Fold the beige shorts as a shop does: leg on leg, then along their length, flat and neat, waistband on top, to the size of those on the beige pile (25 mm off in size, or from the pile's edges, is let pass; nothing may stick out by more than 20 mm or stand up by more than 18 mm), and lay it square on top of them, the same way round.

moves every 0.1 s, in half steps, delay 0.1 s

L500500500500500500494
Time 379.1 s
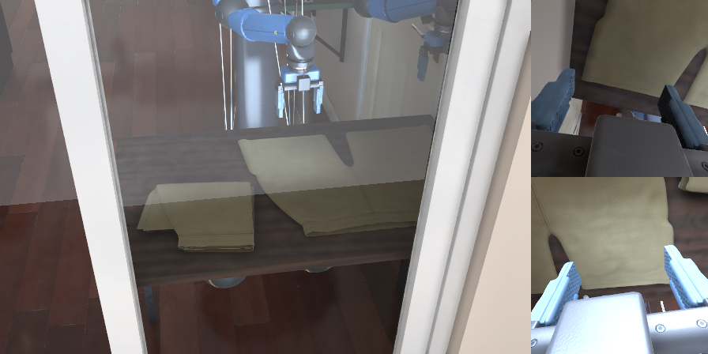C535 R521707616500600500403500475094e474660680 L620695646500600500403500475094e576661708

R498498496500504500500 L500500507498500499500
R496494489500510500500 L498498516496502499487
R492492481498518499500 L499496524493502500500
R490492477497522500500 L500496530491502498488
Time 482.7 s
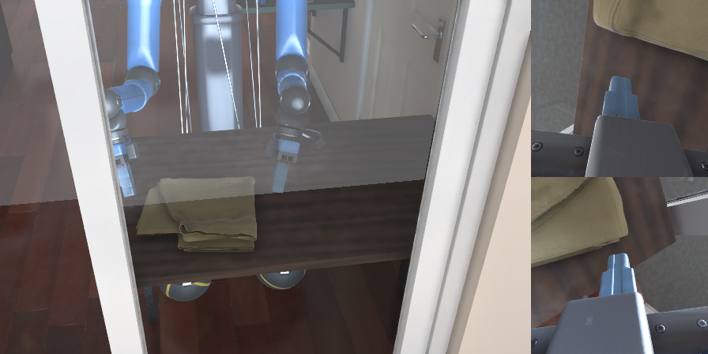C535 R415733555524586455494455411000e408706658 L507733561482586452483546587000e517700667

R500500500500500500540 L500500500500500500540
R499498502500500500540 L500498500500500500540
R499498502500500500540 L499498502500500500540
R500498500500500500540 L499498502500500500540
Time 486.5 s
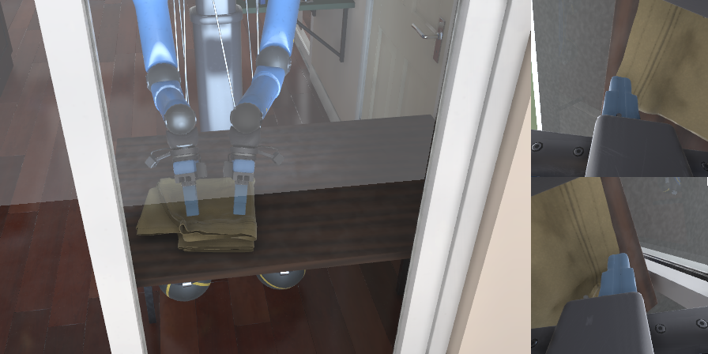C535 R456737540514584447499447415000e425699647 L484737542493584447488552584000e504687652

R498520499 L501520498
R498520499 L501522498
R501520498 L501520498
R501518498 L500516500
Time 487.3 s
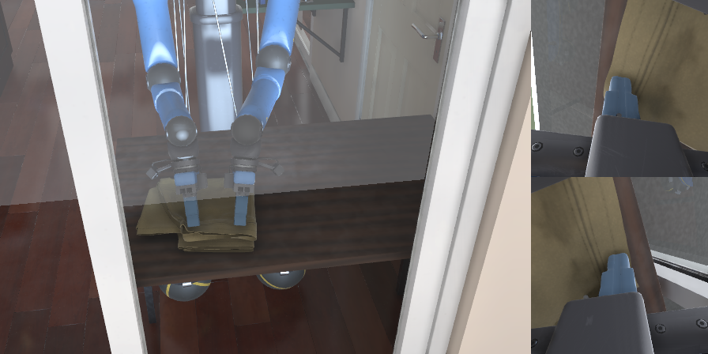C535 R456745540514584448499447415000e425699647 L484745541493584447488552584000e504686651

R500506507 L500506507
R500506507 L498506509
R501506508 L498506509
R500504510 L500506510
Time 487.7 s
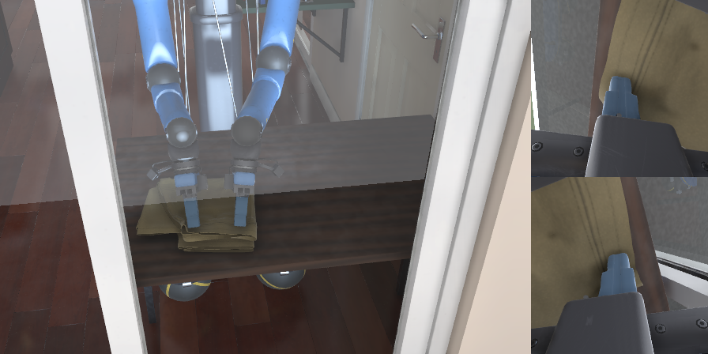C535 R456746541514584448499447415000e425700649 L484746543493584447488552584000e504687652

R499504512 L500504510
R499504512 L498504509
R500504510 L499504512
R500504510 L499504512
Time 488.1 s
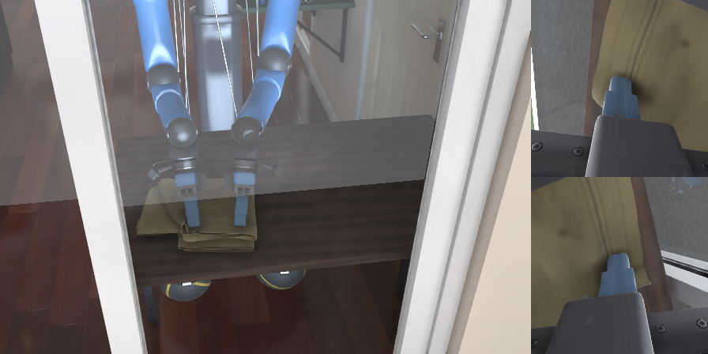C535 R456747543514584448499447415000e424701651 L484748545493584447488552584000e504689654

R499504512 L499504512
R499504512 L499502512
R499502512 L499502512
R500502510 L500502510
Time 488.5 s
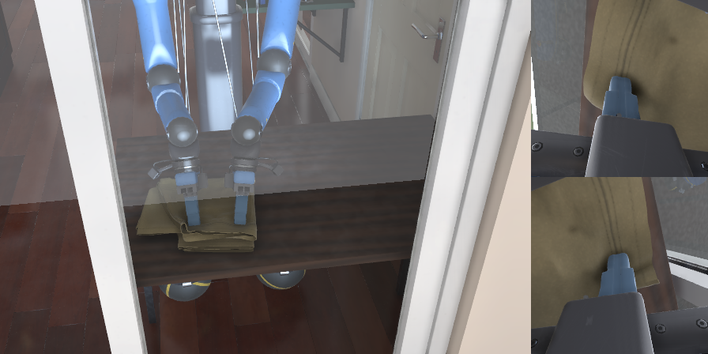C535 R456749546514584448499447415000e424702653 L483748547493584447488552584000e504692657

R500502510 L498502509
R500502510 L500504510
R500502510 L500502510
R500502510 L498500509
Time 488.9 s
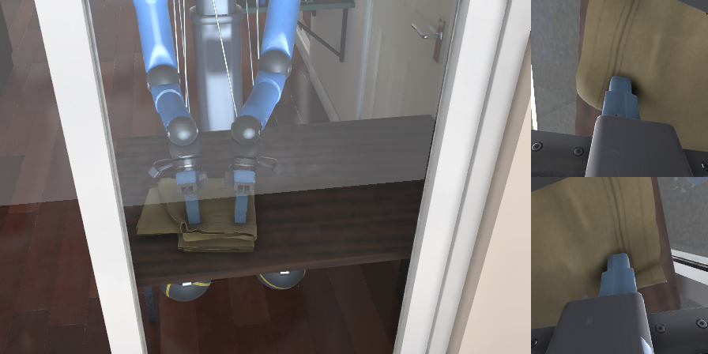C535 R455749548514584448499447415000e424704655 L483749550493584447488552584000e504693659

R500500510 L498500509
R498500509 L500502510
R498502509 L500502510
hold
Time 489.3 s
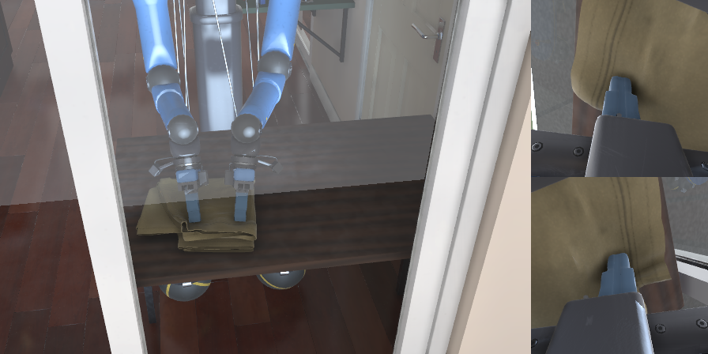C535 R455749550514584448499447415000e423705657 L483749551493584447488552584000e505695661

L499498502
hold
hold
hold
R499486504 L500488503
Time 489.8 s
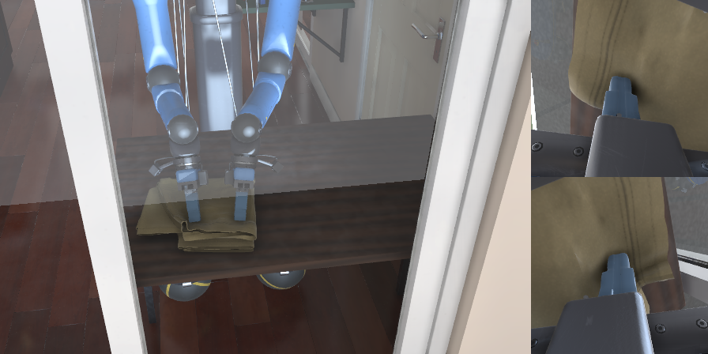C535 R455750551514584448499447415000e423705657 L483750552493584447488552584000e505696661

R497474510 L500478507497502500500
R496470512497498500500 L500474510
R496470512 L503472510497502500500
R496470512497498500500 L502472507497504500500
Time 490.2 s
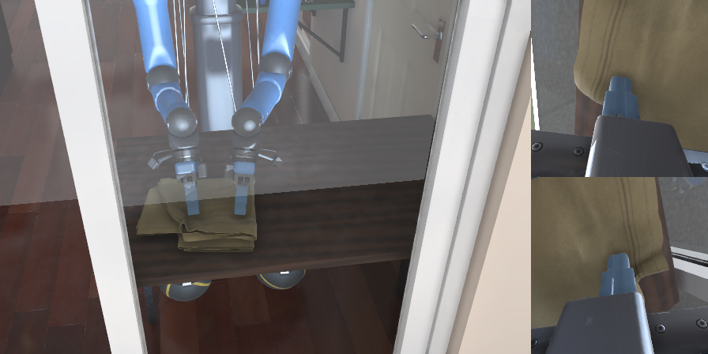C535 R455744553514584447499446416000e423706659 L483745554492583446489554584000e505697663

R496472509496496499510 L504474508496504499510
R495476506494494498509 L505480506496504499509
R494482505493494500515 L508484503493506500515
R492486501493492500500 L509488502491508498500
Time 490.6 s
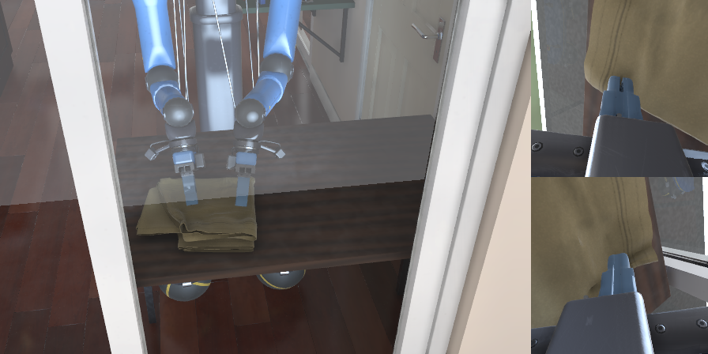C535 R454739554516581444502443418000e421707662 L484740555491582443492556582009e506699666

R488488499490488500522 L513492502490508500515
R481488498487484498500 L517492500487512500500
R475488496484482498508 L519492502484514498522
R472488494481480498500 L520492503481516498500
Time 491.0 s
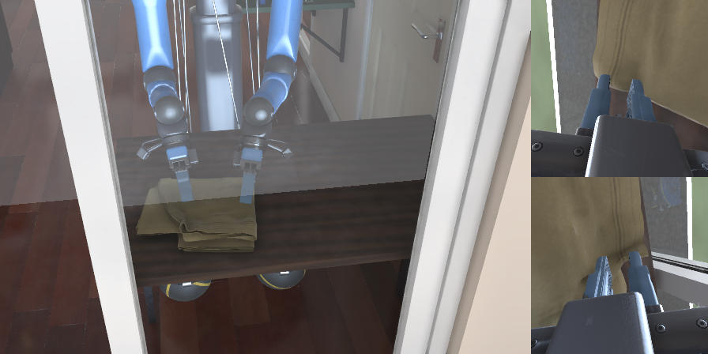C535 R450736554523576439509436423028e419709665 L487738555486576437499564577029e509702670

R472490494481476496508 L523492502480518500508
R472492491481474496500 L522492501480518500500
R472492491480474497507 L522492501480518500507
R475492494480476497500 L519494502480518500500
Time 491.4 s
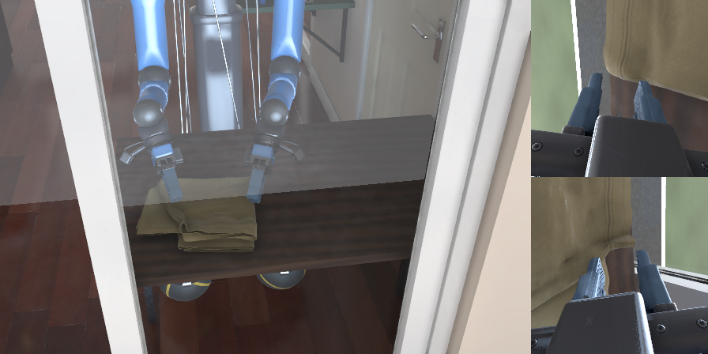C535 R444734553536566435521426436044e414710669 L492736556477566429509574566044e513705676

R479494494482478497508 L516494502483518500508
R485496496485480496500 L514498501484516501500
R490498497487482498507 L511500498486514502507
R494502495488484496500 L508502499487514500500
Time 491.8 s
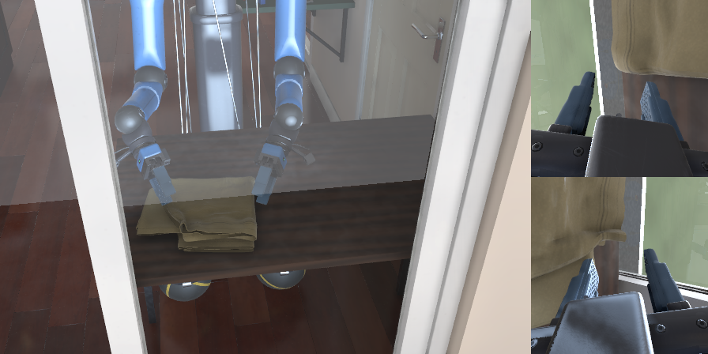C535 R440733552549557434528418451059e411711670 L496736556467556424516582554059e516707680

R495504494488484496500 L508504499489512502500
R496508495490484497500 L506510499489512502500
R496510495492486497500 L506512499489510502500
R496512495494486495500 L506514499492510501500
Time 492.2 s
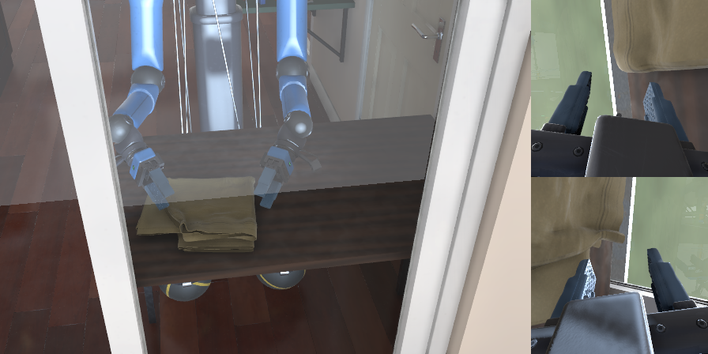C535 R439734550558550436532413462059e409710668 L497737555460549423520587545060e518707681

R499514494494488495500 L507514498493510502500
R499514494492488497500 L505516496493510502500
R499514494494490498500 L504516498493508502500
R500516493495490496500 L504516498493506502500
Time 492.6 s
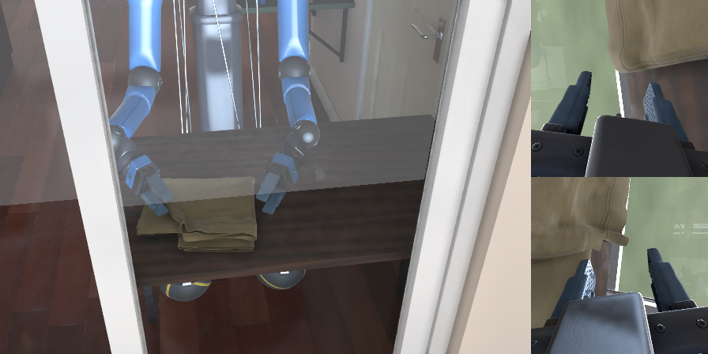C535 R438737549566544439532410470059e408709665 L499741555453544423522590538060e520707679

R502516494496490495500 L502516497493506502500
R502512494497492498500 L502516497494506501500
R502512497498494499500 L501514498496506502500
R501506498
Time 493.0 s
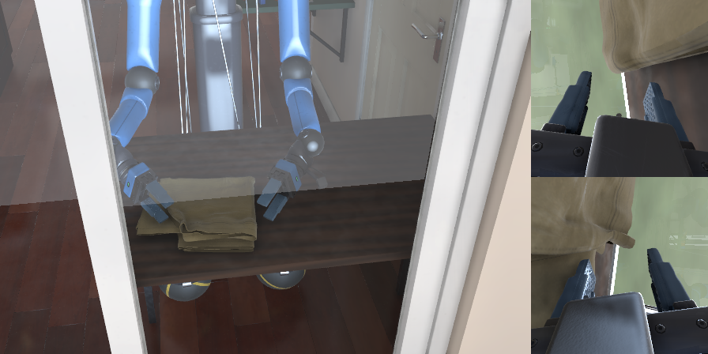C535 R439741547571541442532409474059e407707661 L499744554449540424522592533060e521706677

hold
hold
hold
R504502495 L499500492501500498500
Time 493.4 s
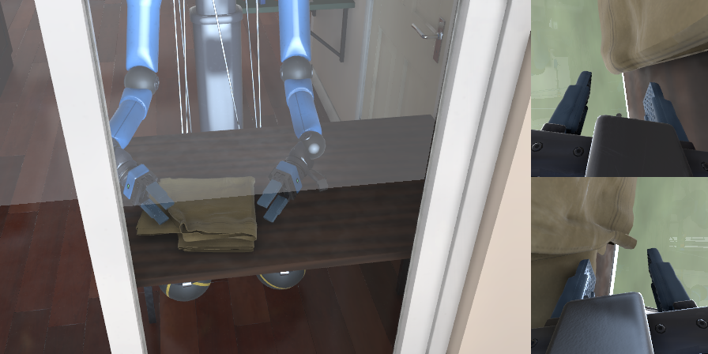C535 R439741547571541443532409474059e406707660 L499745554448539424522592532060e521705676

R508504489 L498502483501498498500
R508506486 L498502479503498500500
R508506486 L498502479504498498500
R511504486502502501500 L496502479
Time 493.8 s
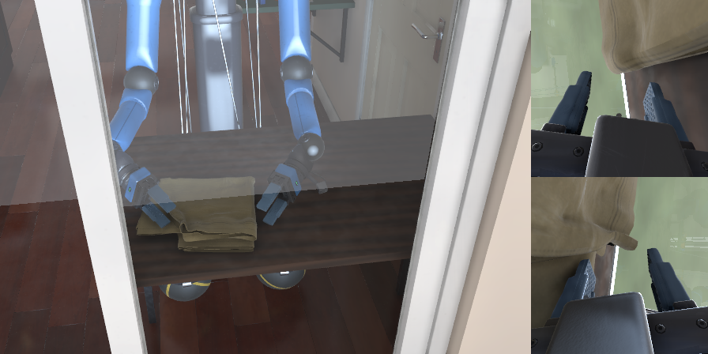C535 R440742545571541443532409474059e407706657 L499745550449541424522591534060e521704673

R512504487 L494502481502498497500
R510502487 L497500480
R510504487 L496500479503498500500
R510504487500502500500 L494502481503498500500
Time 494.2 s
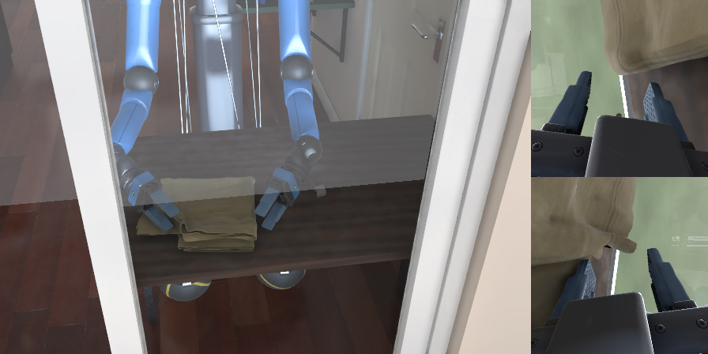C535 R443743542570542443532409473059e407704654 L498746546451543424523590536060e521701668

R511504488 L495500484
R511502488 L492500487
R512502491 L491500488
R512500491 L491500488
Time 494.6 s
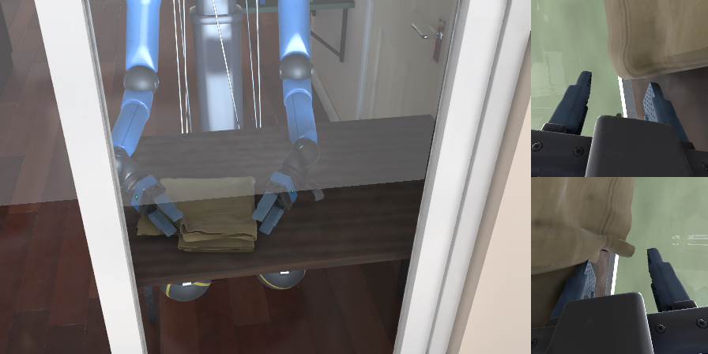C535 R445744539570542442532409473059e408703651 L496746542451543424523590537060e520698664

R512500491 L491498488
R510500493 L491498488
R510502493 L491500488
R512502494 L492500491
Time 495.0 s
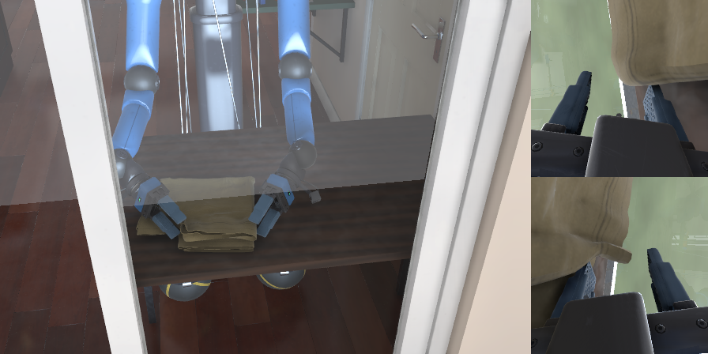C535 R447745537570542442532409473059e409701649 L494746540451544424523590537060e520696660

R512500494 L492498491
R509500494 L492500491
R508500496 L490500493
R510500497 L491498496
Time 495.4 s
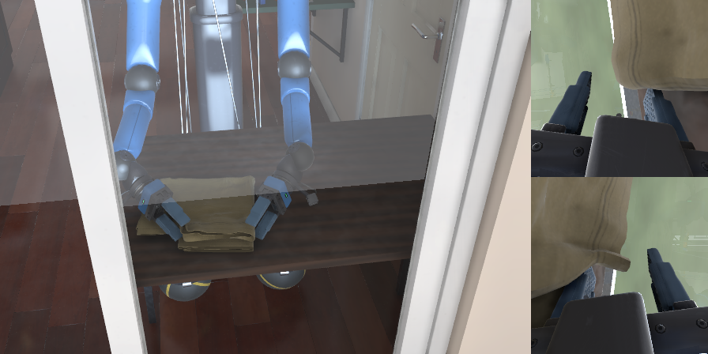C535 R450745536570542442532409473059e410700647 L492746537451543424523590537060e519693657

R510500497 L492498497
R508500499 L492498497
R507500500 L492500497
hold
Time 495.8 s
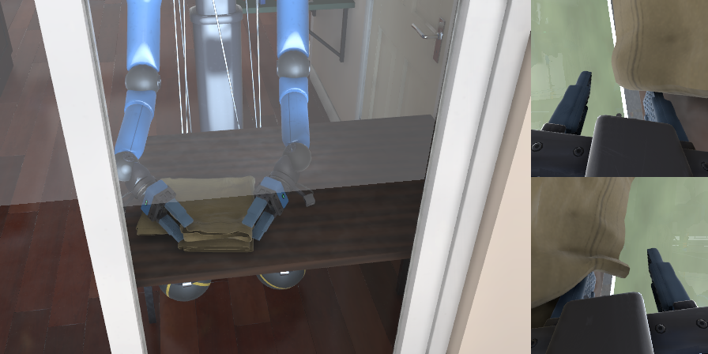C535 R452745535570542442532409473059e411700646 L490746537451544424523590537060e518692656

hold
R500498500
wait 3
R500500497 L497498498502498501500
R502500494503500500500 L496498495
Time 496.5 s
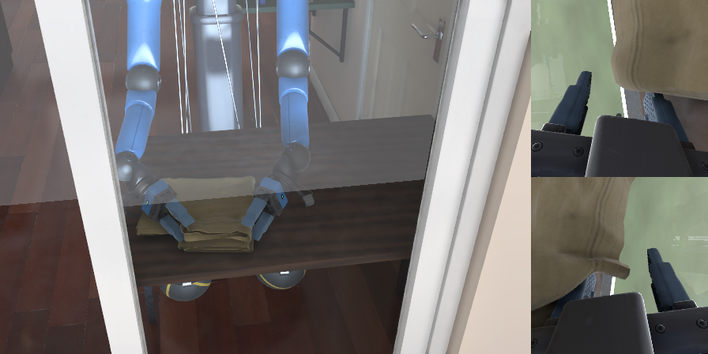C535 R452745535570542442532409473059e411700646 L490746536451544424523590537060e518692656

R503500492 L496498492502498501500
R502500491501502498500 L497500490500498503500
R502498491502502497500 L499500492500496503500
R502498491504502498500 L499498492502496504500
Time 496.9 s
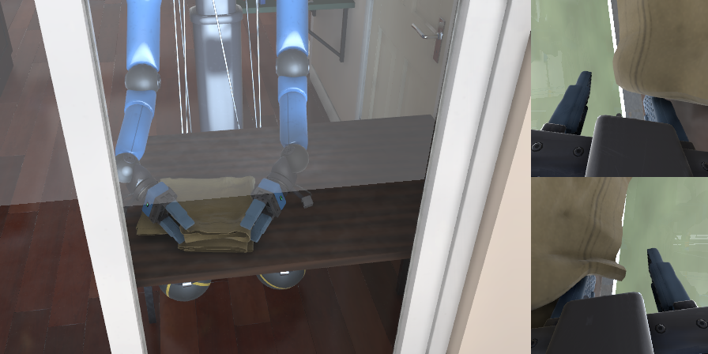C535 R453745533570542442531409471059e411698644 L490746535452544424521590538060e517690654

R502500491 L496498492
R502500491501502498500 L496498492502498501500
R503498490 L497498490502496501500
R503498490501502498500 L498496489502496504500
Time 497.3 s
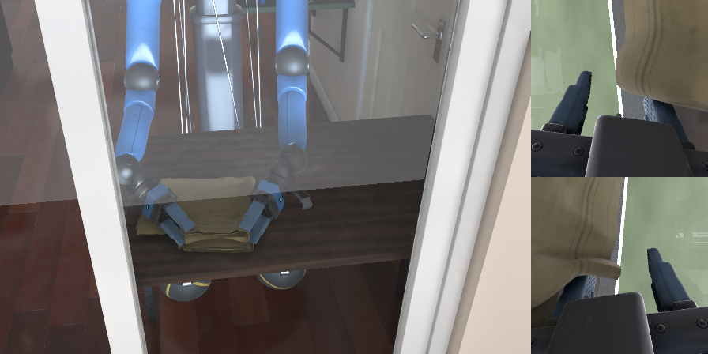C535 R453745531570542442529409469059e411697642 L489746533453544423519590540060e517688651

R502498491502502497500 L497496490
R502496491 L499498492502498501500
R502496491503502500500 L499496492502498501500
R502496491 L499496492500498503500
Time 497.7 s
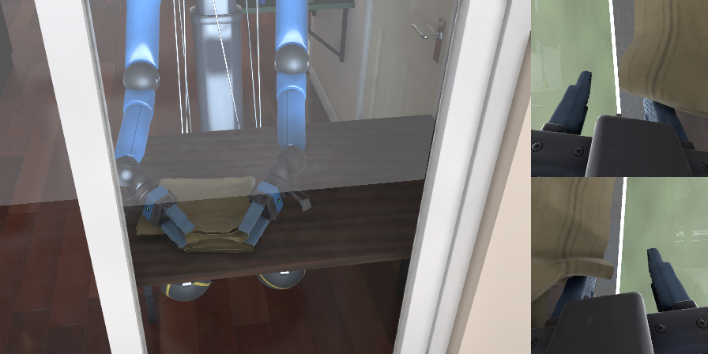C535 R453745529570542442527409468059e411695639 L489745530454544423516590542060e516684648

R502496491500502500500 L500494490500498503500
R502496491 L500496493502498501500
R503496492501502498500 L499494494502498501500
R502494494 L500496497502498501500
